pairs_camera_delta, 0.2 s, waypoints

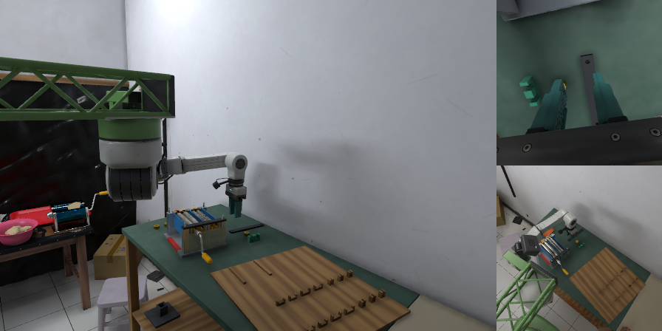R -57 205 1294, -4 98 20, -54 -19 82, 35. Base. Camera 569, 4 -98 -21

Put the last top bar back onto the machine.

position x=+16 y=+24 z=+31 rotation rx=+0.6 ry=+0.1 rz=-0.1 | base forward=+0 left=+0 turn_left=+0.0
